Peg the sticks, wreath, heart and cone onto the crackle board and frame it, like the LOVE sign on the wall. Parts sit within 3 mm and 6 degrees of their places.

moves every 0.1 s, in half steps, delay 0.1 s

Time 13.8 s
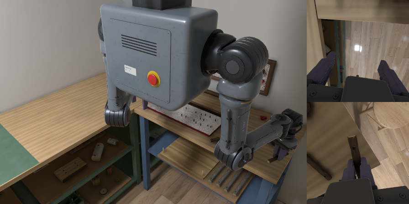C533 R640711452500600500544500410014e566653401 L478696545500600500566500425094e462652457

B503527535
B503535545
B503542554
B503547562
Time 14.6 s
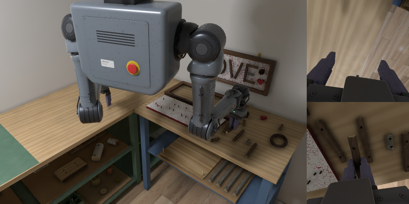C533 R600711513500600500569500428014e545653441 L417696553500600500586500449094e429652463

B503559577
B503556574
B503553570
B503549565
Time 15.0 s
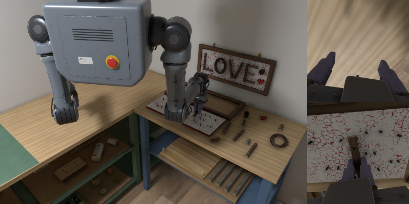C533 R558712550500600500584500446014e521653467 L370696546500600500595500470094e403652462

B503544558
B503538549
B503530539
B502522529
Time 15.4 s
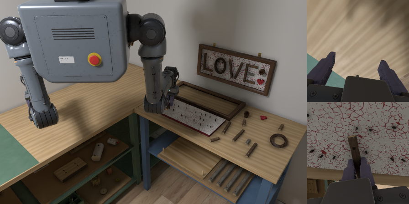C533 R520712571500600500592500462014e499653483 L336696533500600500599500488094e384652456

B501514518
B501505507
hold
hold
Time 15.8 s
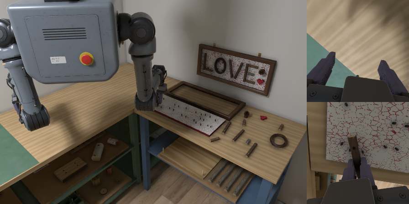C533 R506712576500600500595500467014e491653487 L325696527500600500600500494094e378652453

hold
hold
hold
hold
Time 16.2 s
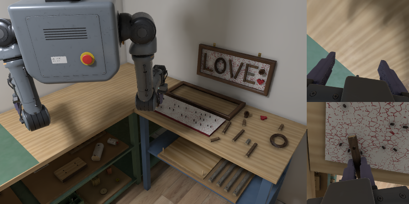C533 R507712576500600500595500467014e491653487 L326696527500600500600500494094e378652453

hold
hold
R502500522500510500500
R503500542500520500500
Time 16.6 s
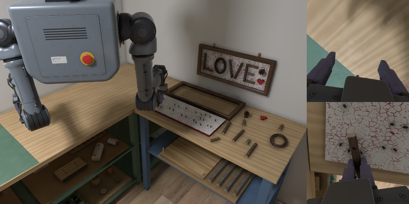C533 R507712577500600500594500466014e491653487 L326696527500600500600500494094e378652453

R503500552500528500500
R503502550500530500500
R503502550500532500500
R503502550500530500500
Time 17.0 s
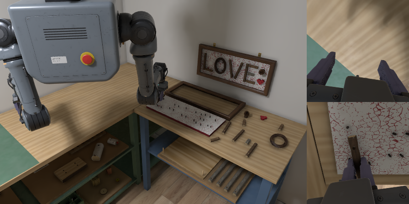C533 R508712588499600500585500447014e492652498 L326696527500600500600500494094e378652453

R502508544500524500500
R502518532502516500500
R500518514502508500500
R500512502
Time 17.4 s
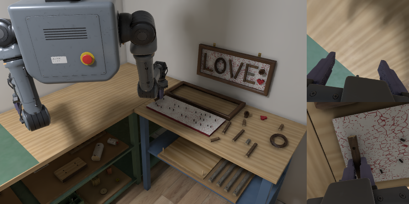C533 R508715596499600500575500434014e492648508 L326696527500600500600500494094e378652453

R500506500
R500504502
hold
R500502500
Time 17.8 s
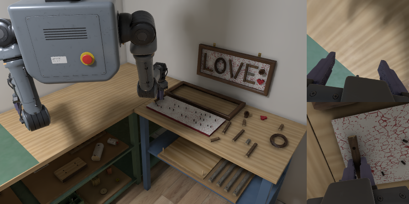C533 R508716596499600500575501434014e492648509 L326696527500600500600500494094e378652453

hold
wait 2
R499502496
R499504494
R499504496
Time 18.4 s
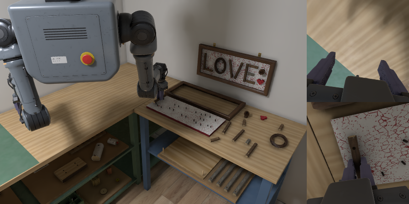C533 R508717596499600500575501434014e492648508 L326696527500600500600500494094e378652453

hold
R500502500
R500504500
R500504500
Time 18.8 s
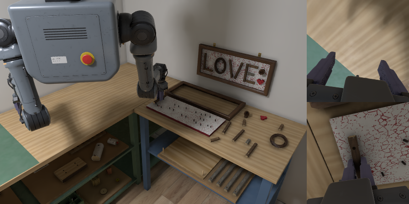C533 R508717596499600500575501434014e492649508 L326696527500600500600500494094e378652453

R500504500
R500504500
R500506500
R500508500
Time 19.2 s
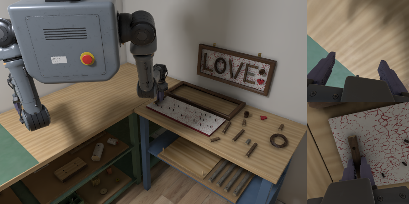C533 R508718596499600500575501434014e492649508 L326696527500600500600500494094e378652453

R498510500
R500512500
R500512500
R500508500
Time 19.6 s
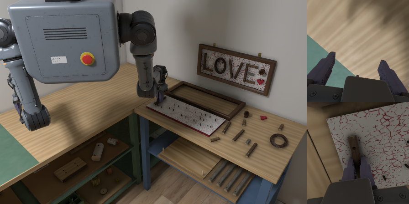C533 R508721596499600500575501434014e492648509 L326696527500600500600500494094e378652453

hold
hold
R500502500500500498510
R500502500500500498509
R500502500500500500500
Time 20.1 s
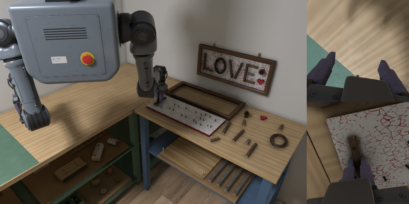C533 R508721596500600500575500434014e492648509 L326696527500600500600500494094e378652453

hold
hold
hold
R502488498
R505466495
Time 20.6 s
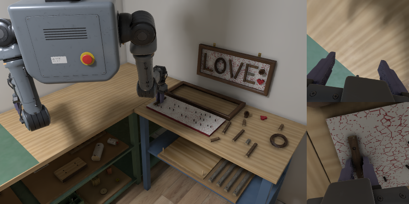C533 R508721596500600500575500434023e492648509 L326696527500600500600500494094e378652453

R523456484500498500503
R549462465
R570478447498498500507
R583492439
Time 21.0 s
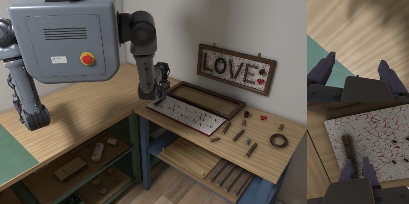C533 R514713592500600500576500435023e494650504 L326696527500600500600500494094e378652453

R586500436500498500511
R586500434500496500500
R586500434500496500504
R588500436500496500500
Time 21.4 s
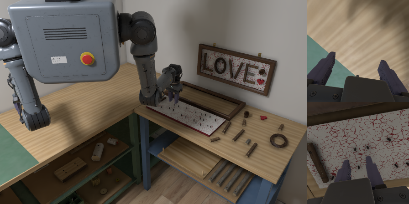C533 R532712577499600500577500436034e496652495 L326696527500600500600500494094e378652453

R588502436500496498504
R588500436500496498500
R588500434500496500500
R588500436500496500500
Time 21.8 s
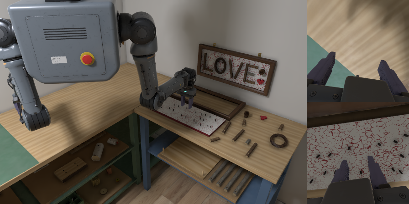C533 R551712563500600500579500439042e498653490 L326696527500600500600500494094e378652453

R586500436
R586500436500496498500
R588500436
R588500436498496500500
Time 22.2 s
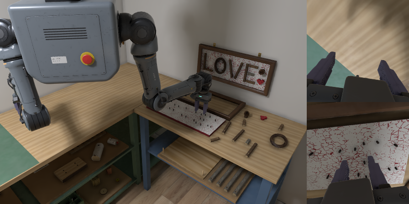C533 R573712546500600500581500442042e504652489 L326696527500600500600500494094e378652453

R588500436498496500500
R586498436
R579504439500498498500
R570516447500496500500
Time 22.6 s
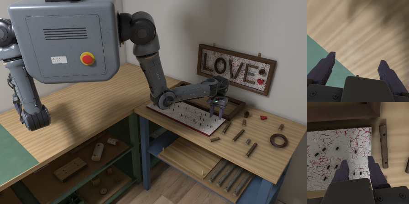C533 R590712534499600500582500443042e511650490 L326696527500600500600500494094e378652453

R552530462
R527540481
R507536493500500498500
R500518498
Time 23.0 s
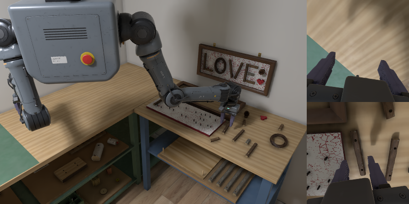C533 R601718525499600500583501445042e520648490 L327696527500600500600500494094e378652453

hold
hold
hold
R505504503500498500500
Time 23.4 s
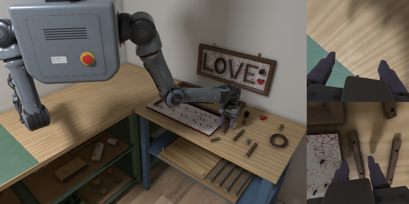C533 R602720525500600500583500445042e520647489 L326696527500600500600500494094e378652453

R509508506
R507512507
R503516504500500500481
R498518500
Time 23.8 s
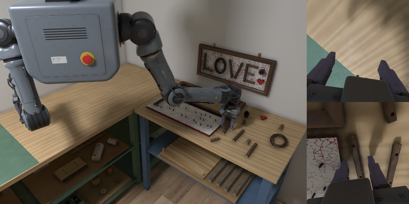C533 R603723526500600500584500445042e523646490 L326696527500600500600500494094e378652453

R500514500
R500508500
hold
R500500500
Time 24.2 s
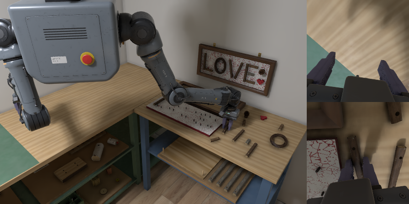C533 R603725526500600500584500445023e523646490 L326696527500600500600500494094e378652453

R500500500500500500477
hold
hold
hold
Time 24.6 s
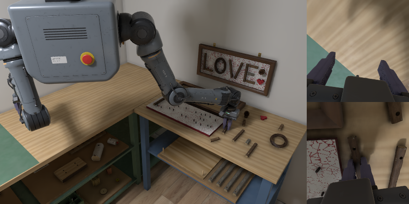C533 R603725526500600500584500445014e523646490 L326696527500600500600500494094e378652453

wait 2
R500476500
R494450503
R477442516500498500500
R453448531
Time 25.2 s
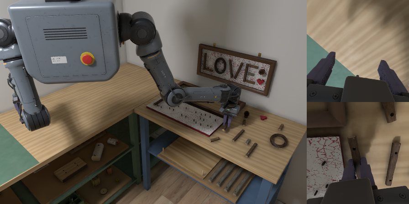C533 R602718527500600500584500446014e521647490 L326696527500600500600500494094e378652453

R429468545500496502500
R412488554500494502500
R407500559500494500500
R407502559500494500500
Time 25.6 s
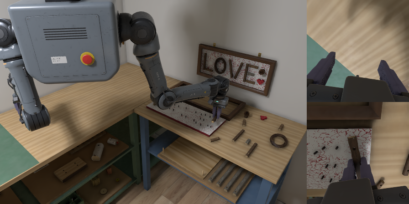C533 R586712537500600500586500449014e510651490 L326696527500600500600500494094e378652453

R409502559500494502500
R409500559500494502500
R409500559500494500500
R411500559500494500500
